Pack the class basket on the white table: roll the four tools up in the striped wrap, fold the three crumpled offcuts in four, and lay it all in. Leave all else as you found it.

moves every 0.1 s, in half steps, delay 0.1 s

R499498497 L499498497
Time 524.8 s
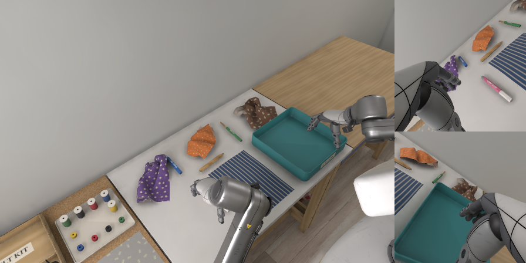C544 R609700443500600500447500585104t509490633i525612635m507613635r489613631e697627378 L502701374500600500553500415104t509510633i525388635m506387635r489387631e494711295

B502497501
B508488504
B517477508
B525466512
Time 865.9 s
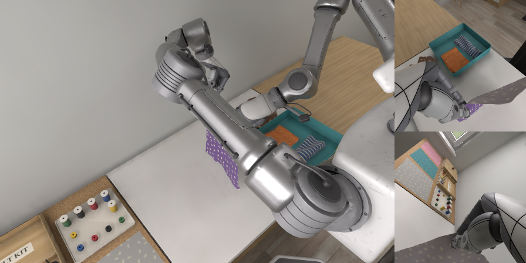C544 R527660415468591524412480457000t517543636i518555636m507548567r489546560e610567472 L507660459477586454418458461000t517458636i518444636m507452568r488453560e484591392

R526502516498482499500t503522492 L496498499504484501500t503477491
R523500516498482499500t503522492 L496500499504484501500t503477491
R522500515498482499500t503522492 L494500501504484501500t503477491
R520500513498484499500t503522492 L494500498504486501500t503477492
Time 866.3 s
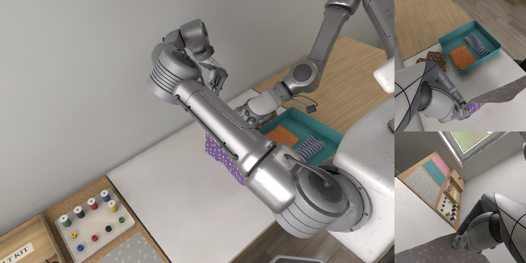C544 R533660419464592518419480445000t517543636i518555636m507548567r489546560e621571477 L505660460482587454425458449000t517459636i518445636m507452568r488453560e482590389

R515500510498488499500t503522492 L497498498503490502500t503477492
R512500504498492499500t503522492 L498498496503494502500t503477492
R507500501498496499500t503522492 L500498497502496501500t503477492
Rt503522492 Lt503477491
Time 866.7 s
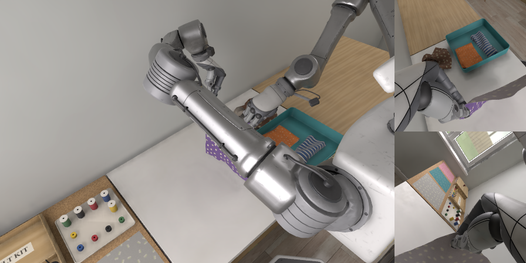C544 R536661421464592515423479440000t517543636i518555636m507548567r489546560e627573479 L505660460484588455429458444000t517458636i518444636m507452568r488453560e481589388

Rt503522492 Lt503477491
Rt503522492 Lt503477491
R500498497t503522492 L501498496t503477492
Rt503522492 Lt503477492
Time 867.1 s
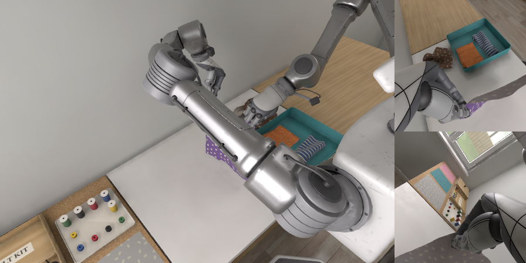C544 R536660421464592514423479440000t517543636i518555636m507548567r489546560e627573479 L505660460484588455429458444000t517459636i518445636m507452568r488453560e481589388

Rt503522492 Lt503477492
Rt503522492 Lt503477492
Rt503522492 Lt503477491
Rt503522492 Lt503477491
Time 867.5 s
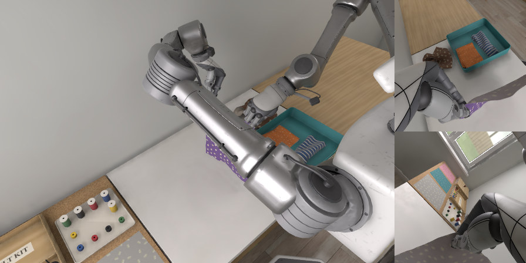C544 R536660421464592514423479440000t517543636i518555636m507548567r489546560e627573479 L505660460484588455429458444000t517458636i518444636m507452568r488453560e481589388

Rt503522492 Lt503477491
R501498496t503522492 Lt503477492
R501498496502498501500t503522492 Lt503477492
Rt503522492 Lt503477492
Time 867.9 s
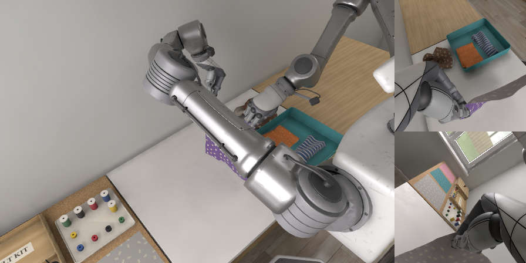C544 R536660421464592515423479439000t517543636i518555636m507548567r489546560e627573479 L505660460484588455429458444000t517458636i518444636m507452568r488453560e481589388

R500498497500500500500t503522492 Lt503477492
Rt503522492 Lt503477491
R500500497t503522492 Lt503477491
R500502497t503522492 L501500496t503477491
R498504496499500502500t503522492 L498504496t503477492
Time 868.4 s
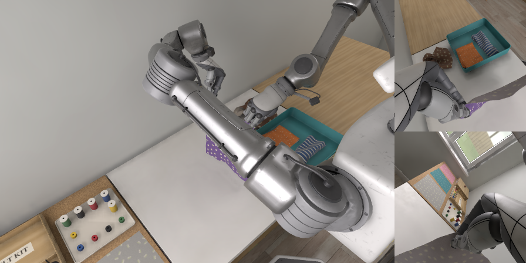C544 R536661421464592514423479439000t517543636i518555636m507548567r489546560e627573479 L505660460484588455429458444000t517459636i518444636m507452568r488453560e481589388

R495508493498500503500t503522492 L495510493t503477492
R493514492t503522492 L492514491t503477492
R493518489498500503500t503522492 L490516490t503477492
R490516487498500503500t503522492 L487516487t503477491
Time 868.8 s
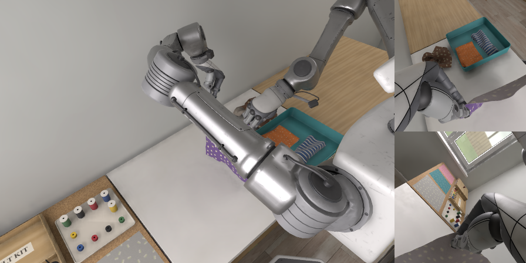C544 R534663420462592513424477440000t517543636i518555636m507548567r489546560e625578481 L504663459484588455429458444000t517458636i518444636m507452568r488453560e480591387

R484516485499500504500t503522492 L485516483t503477491
R482516481499500504500t503522492 L482514481t503477491
R479516478498500503500t503522492 L477514477t503477492
R476516479498500503500t503522492e463524501 L475516477t503477492
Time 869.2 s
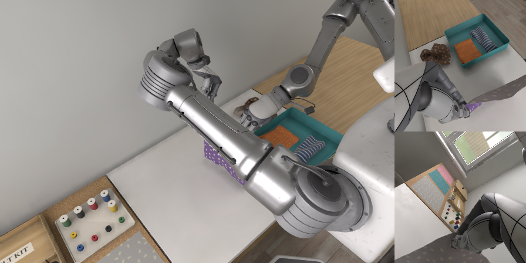C544 R531667417460591512424474440000t517543636i518555636m507548567r489546560e619584482 L500667456484588455429458444000t517459636i518445636m507452568r488453560e476592384

R475514477498500503500t503522492e462524500 L475516477t503477492
R477514477t503522492 L476514476t503477492
R476516479498500503500t503522492 L477514477t503477491
R476516479t503522492 L477516477t503477491
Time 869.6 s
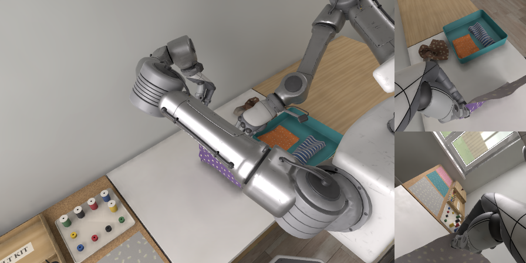C544 R525671412458590510425472441000t517543636i518555636m507548567r489546560e611589482 L494671451484588455429458444000t517458636i518444636m507452568r488453560e473593380

R479516478498500503500t503522492 L476516479t503477491
R476516479t503522492 L476516479t503477492
R477518477t503522492 L476516479t503477492
R479518478499500504500t503522492 L476516479t503477492
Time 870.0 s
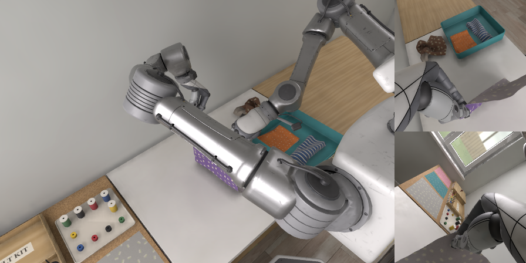C544 R519675408457590509425470441000t517543636i518555636m507548567r489546560e603594481 L488675447484588455429458444000t517458636i518444636m507452568r488453560e469595376

R479518481t503522492e472530496 L479518478t503477492
R479520481498498503500t503522492 L481518479t503477491
R479520481t503522492 L482520481t503477491
R482522481499500502500t503522492 L481522482t503477491
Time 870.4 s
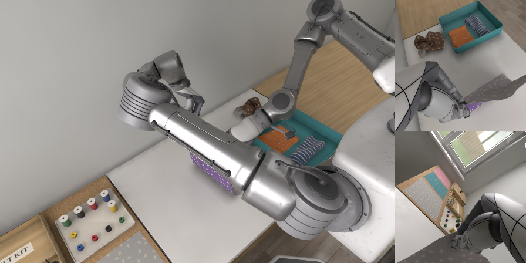C544 R515679404456589508426468441000t517543636i518555636m507548567r489546560e597600480 L484678443484588455429458444000t517458636i518444636m507452568r488453560e467597373

R484522482t503522492 L481522482t503477492
R482522484498500503500t503522492 L481522482t503477492
R481522482t503522492 L481522482t503477492
R484524482t503522492 L482522481t503477492
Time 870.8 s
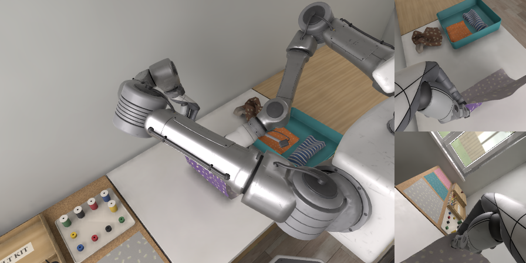C544 R510684400455589507426467441000t517543636i518555636m507548567r489546560e592608478 L479684439484588455429458444000t517458636i518444636m507452568r488453560e464600370

R482522484500500503500t503522492e476528489 L482522481t503477491e495512496
R482522481t503522492 L482522484t503477491
R482522484t503522492 L482522484t503477491
R484524482t503522492 L484524482t503477492
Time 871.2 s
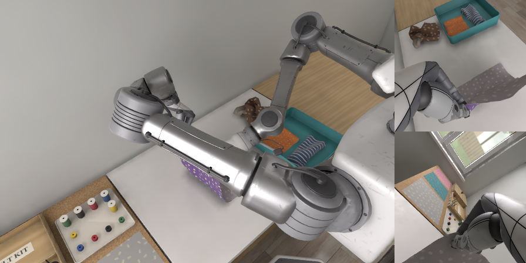C544 R506689397454588507426466441000t517543636i518555636m507548567r489546560e586613475 L475689436484588455429458444000t517459636i518444636m507452568r488453560e463602368

R482524484t503522492 L484526482t503477492
R484524485t503522492 L482526484t503477492
R485524483t503522492 L484524485t503477492
R484524485t503522492 L484522485t503477491
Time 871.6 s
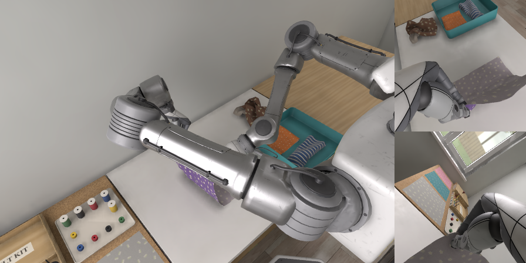C544 R502695394454588507426466441000t517543636i518555636m507548567r489546560e582619473 L471695432484588455429458444000t517458636i518444636m507452568r488453560e461605366

R482524484t503522492e481528485 L484522485t503477491
R484524485t503522492e484524488 L484522485t503477491
R487522484t503522492e486528486 L487522484t503477492
R492516488t503522492e490524490 L490516487t503477492
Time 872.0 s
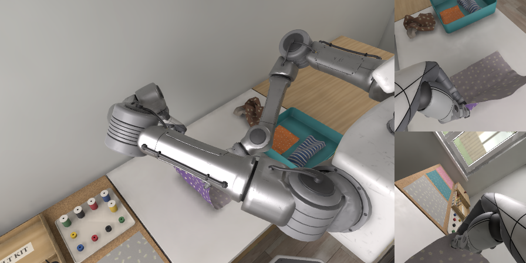C544 R498701390454588507426466441000t517543636i518555636m507548567r489546560e578624469 L467701429484588455429458444000t517459636i518444636m507452568r488453560e459608364

R495508493t503522492e497512498 L495508493t503477492
R500504497t503522492e498506499 L500504497t503477492
Rt503522492 Lt503477491
Rt503522492 Lt503477491
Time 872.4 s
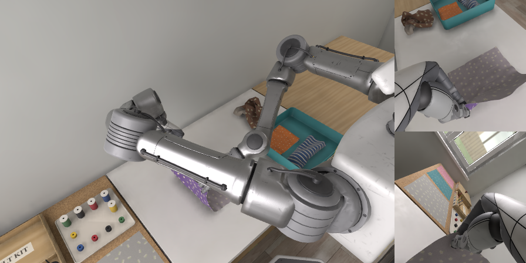C544 R496702389454588507427466441000t517543636i518555636m507548567r489546560e577625468 L465702428484588455429458444000t517458636i518444636m507452568r488453560e459609363

Rt503522492 L504498498t503477491
Rt503522492 Lt503477492
Rt503522492 Lt503477492
Rt503522492 Lt503477492
R504498501t503522492 L504498501t503477492
Rt503522492 Lt503477492
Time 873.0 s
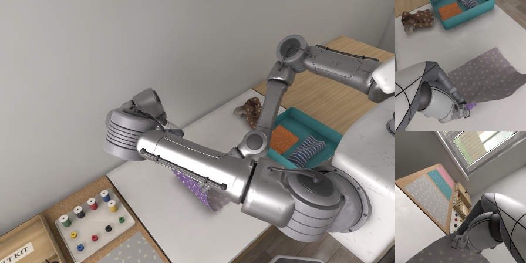C544 R496702389454588507426466441000t517543636i518555636m507548567r489546560e577626468 L465702428484588455429458444000t517458636i518444636m507452568r488453560e459609363

R504498501t503522492 Lt503477491
Rt503522492 Lt503477491
Rt503522492 Lt503477491
Rt503522492 Lt503477492
R503500500t503522492 L501500498500498500500t503477492
R503504500498498499500t503522492 L500504497500496500500t503477492
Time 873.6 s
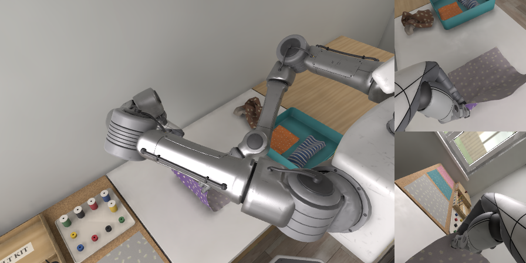C544 R497702390454588507426466441000t517543636i518555636m507548567r489546560e577626469 L466702428484588455429458444000t517458636i518444636m507452568r488453560e459610364

R502512501497494498500t503522492 L495512493500494500500t503477492
R500520503496492499500t503522492 L491520493500494500500t503477491
R507522508496492499500t503522492 L497522498499494502500t503477491
R514518514497494500500t503522492 L508518506t503477491
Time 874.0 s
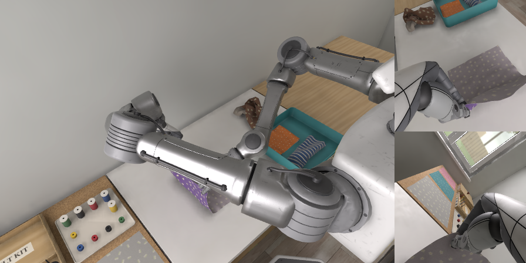C544 R496706390454589503429465439000t517543636i518555636m507548567r489546560e580631470 L464706427486588454431458441000t517458636i518444636m507452568r488453560e459612363

R525512517496496502500t503522492 L520512513499498504500t503477492
R531510519495498503500t503522492 L528508517498498506500t503477492
R531510522496500505500t503522492 L531508519496500505500t503477492
R531510522496500505500t503522492e544526519 L529508521498500503500t503477492
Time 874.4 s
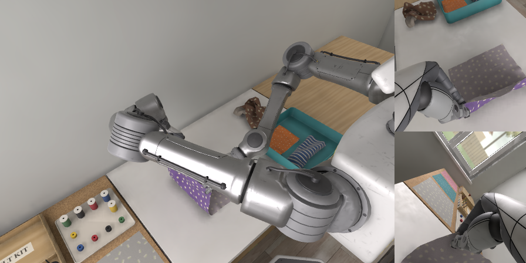C544 R502709394453588499431462439000t517543636i518555636m507548567r489546560e589638475 L468709431484586452433455441000t517458636i518444636m507452568r488453560e461613368

R529512521t503522492e545526518 L527510521498500503500t503477491
R528514520498500503500t503522492e549534516 L528514520498500503500t503477491
R529516518498500503500t503522492 L529516518498500503500t503477491
R528518520498500503500t503522492 L526516518499500504500t503477492
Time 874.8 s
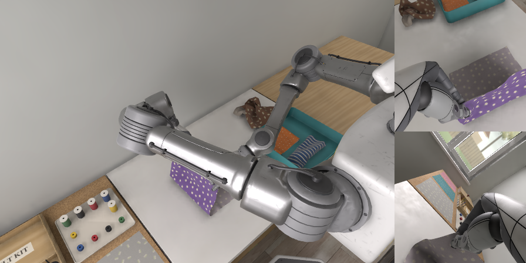C544 R507712399451587498432459439000t517543636i518555636m507548567r489546560e598643478 L474712435483585450434452442000t517459636i518445636m507452568r488453560e465615374

R528520520498500503500t503522492 L528518520499500504500t503477492
R526520518498500503500t503522492 L529518518498500503500t503477492
R525518520498500503500t503522492 L528518517498500503500t503477492
R525520517498500503500t503522492 L525520517498500503500t503477492
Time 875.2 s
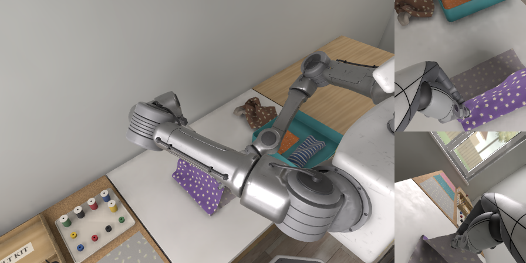C544 R512716402449586496432457440000t517543636i518555636m507548567r489546560e609651480 L478716439481584449435450443000t517458636i518444636m507452568r488453560e469618380

R525522517498500503500t503522492 L523522516498500503500t503477491
R523524516498500503500t503522492 L523524513498500503500t503477491
R522526515498500503500t503522492 L521526512t503477491
R521526512498500503500t503522492 L520526513499500504500t503477492
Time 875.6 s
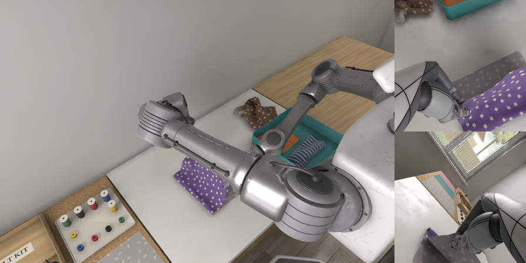C544 R517722407447585494433454441000t517543636i518555636m507548567r489546560e621661478 L483722443479582447436447444000t517459636i518444636m507452568r488453560e473623385

R520526513498500503500t503522492 L522524515t503477492
R520526513498500503500t503522492 L523524513498500503500t503477492
R520528513498500503500t503522492 L520526513t503477492
R520528513498500503500t503522492 L518528512499500502500t503477491
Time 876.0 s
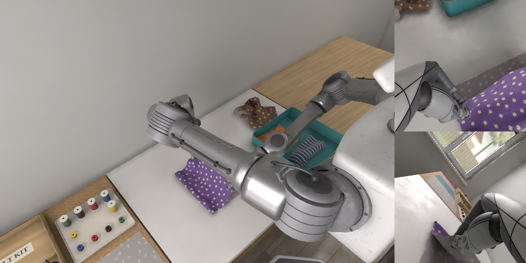C544 R521727410446584493434452442000t517543636i518555636m507548567r489546560e634673473 L487727446477581445437445445000t517458636i518444636m507452568r488453560e478628390

R518528512498500503500t503522492 L518528512500500503500t503477491
R517528511498500503500t503522492 L518528509500500503500t503477491
R515528510498500503500t503522492 L518528509t503477492
R515526510498500503500t503522492 L515526510499502502500t503477492
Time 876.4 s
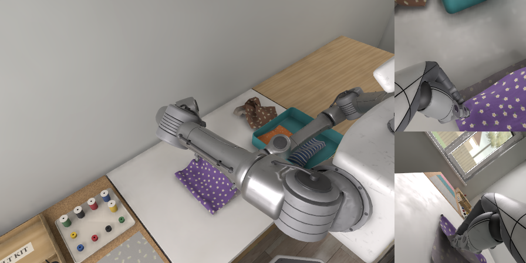C544 R525733413444582491435450443000t517543636i518555635m507548567r489546560e646685463 L491733449476580445438444445000t517459636i518444636m507452568r488453560e483635393

R512520507t503522492 L511518506t503477492
R516528502497502498500t503522492 L508514503t503477492
R500498500499500502500t503522492 L500492500t503477492
Rt503522492 Lt503477491
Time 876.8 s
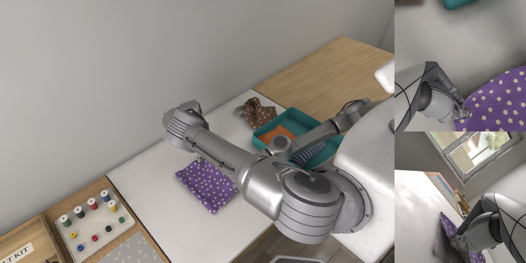C544 R524733414441580491437448443000t517543636i518555635m507548567r489546560e648688460 L493736450475579444438443446000t517458636i518444636m507452568r488453560e486637394

Rt503522492 Lt503477491
Rt503522492 L500500500t503477491
Rt503522492 Lt503477492
R500494500500500500500t503522492 Lt503477492
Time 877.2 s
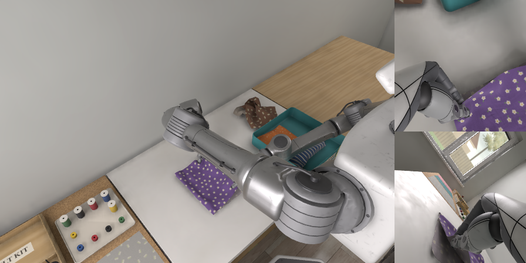C544 R524732414441580491437447443000t517543636i518555635m507548567r489546560e648689460 L492735450475579444438443446000t517459636i518444636m507452568r488453560e486637394

R498486499t503522492 Lt503477492
R498480499t503522492 Lt503477492
R500484497t503522492 Lt503477492
Rt503522492 Lt503477491
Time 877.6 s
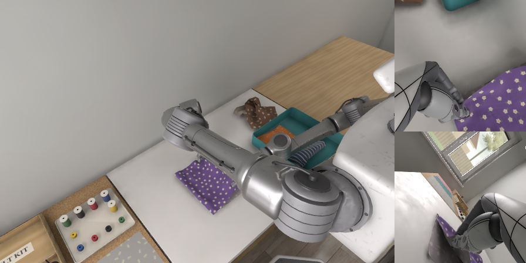C544 R524730415441580491437447443000t517543636i518555635m507548567r489546560e647686463 L492736450475579444438443446000t517458636i518444636m507452568r488453560e485636394

Rt503522492 L501496496t503477491
R501498496t503522492 Lt503477491
Rt503522492 Lt503477492
Rt503522492 Lt503477492
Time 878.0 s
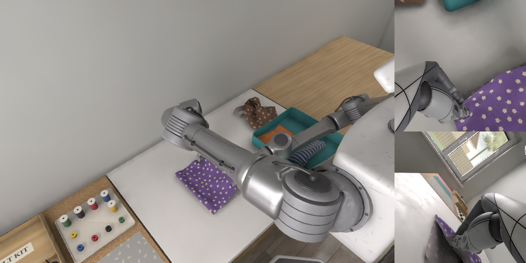C544 R524730414441580491437447443000t517543636i518555635m507548567r489546560e647685463 L492735450475579444438443446000t517458636i518444636m507452568r488453560e485636394

Rt503522492 Lt503477492
Rt503522492 Lt503477492
Rt503522492 Lt503477491
R500498497501500498500t503522492 Lt503477491
R500498497501500496500t503522492 Lt503477491
R497496495503498490500t503522492 Lt503477492
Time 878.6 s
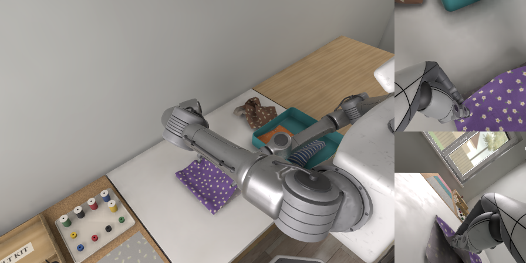C544 R524730414443582491436449443000t517543636i518555635m507548567r489546560e645683465 L492735450475579444438443446000t517459636i518444636m507452568r488453560e485636394

R497496495504498485500t503522492 L500500497t503477492
R498494496506498482500t503522492 L500500497500498500500t503477492
R501494496506498482500t503522492 L500500497t503477492
R499494494508496481500t503522492 Lt503477492
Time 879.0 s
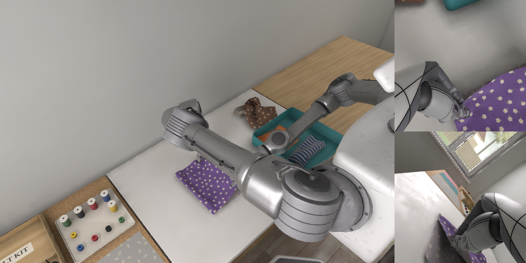C544 R524729414452587494432458440000t517543636i518555636m507548567r489546560e630664478 L492736450476579444439443446000t517458636i518444636m507452568r488453560e485637394

R499496494506496479500t503522492 Lt503477491
R499496494505498481500t503522492 Lt503477491
R499500494505498484500t503522492 L501500498t503477491
R500508497506498487500t503522492 L501502498t503477492
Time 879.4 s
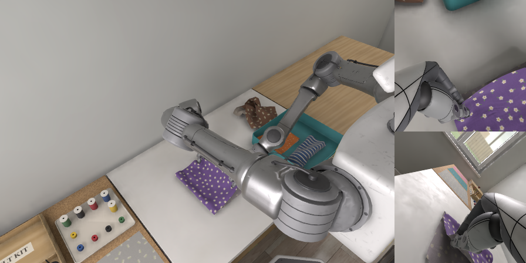C544 R524730413465594497428471437000t517543636i518555636m507548567r489546560e614647482 L492736450476579444439443445000t517458636i518444636m507452568r488453560e486637394

R503514500504498488500t503522492 Lt503477492
R504520498503498490500t503522492 L502502497t503477492
R504522498503500492500t503522492 L502502497t503477492
R504522498502500494500t503522492 L501502498t503477492
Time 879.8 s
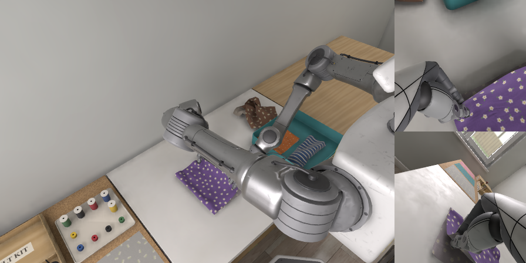C544 R525734413471596499427477436000t517543636i518555636m507548567r489546560e608644482 L492737450476579444439443446000t517458636i518444636m507452568r488453560e486638394

R503518500501500496500t503522492 L501502498t503477491
R503512500501500496500t503522492 Lt503477491
R504508498t503522492 Lt503477491
Rt503522492 Lt503477492
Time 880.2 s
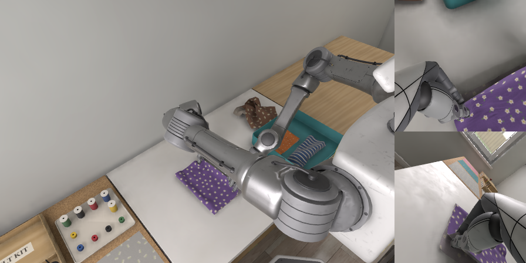C544 R525737414473596499426479436000t517543636i518555636m507548567r489546560e607645481 L492737451476579444439443446000t517458636i518444636m507452568r488453560e486638394

Rt503522492 Lt503477492
Rt503522492 Lt503477492
Rt503522492 Lt503477492
Rt503522492 Lt503477492
Rt503522492 Lt503477491
R500498497t503522492 L501498496t503477491
R498498496t503522492 L499498494t503477491
Rt503522492 Lt503477492
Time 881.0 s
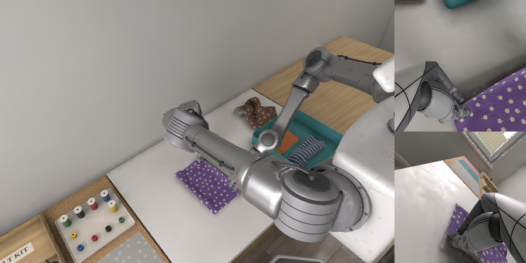C544 R525737413473596499426479436000t517543636i518555636m507548567r489546560e607645481 L492737450476579444439443446000t517458636i518444636m507452568r488453560e486638394

Rt503522492 Lt503477492
Rt503522492 Lt503477492
Rt503522492 Lt503477492
Rt502518493i503484493m500500501r500500501 Lt502481493i503516494m500500501r500501501
Rt500505497i501498498m500499506r500498505 Lt500494496i500502498m500501506r501502505
Rt499491499i499512500m499501508r500497508 Lt499508498i499488499m500502509r501502508
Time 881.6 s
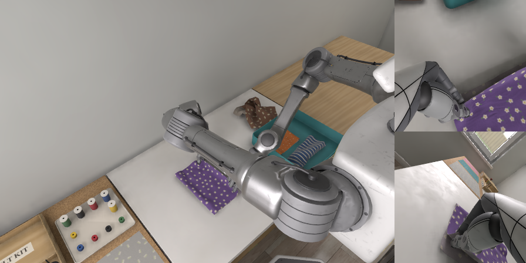C544 R525737413473596499426479436000t517543635i518555636m507548568r489546561e607645481 L492737450476579444439443445000t517459636i519444636m507452569r489454561e486638394

Rt498486499i498516500m499499510r500499506 Lt498511499i497481501m500500507r500500507
Rt498485499i498517500m500499508r500499506 Lt498513499i497478499m499500507r500501506
Rt499492500i499509500r500500504 Lt499507500i499491499m500500502r500501504
Ri500502500 Lm500500502
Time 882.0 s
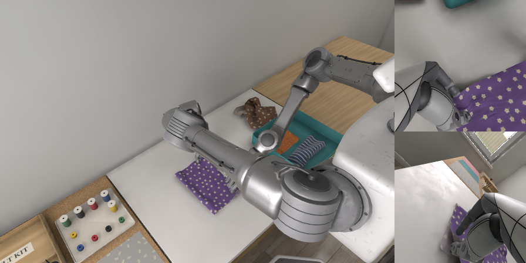C544 R525737413473596499426479436014t515529634i516573635m507547580r489543570e607645481 L492737450476579444439443445015t515471634i516427635m507453579r489456570e486638394

Ri500499500 Li500501500m500500501
R503498500
R504498501 L501496498i500501501
R506498502 L502492497
